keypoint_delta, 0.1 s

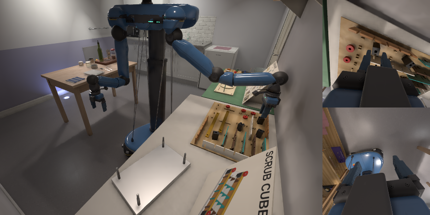R -461 599 950, 0 100 0, -91 0 41, 94. L 623 499 741, 0 100 0, -32 0 -95, 32. Base. Camera 1400, 1 53 85, 100 -1 0

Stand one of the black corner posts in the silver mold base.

R500500500 L501507501501501501501501501 B500500500
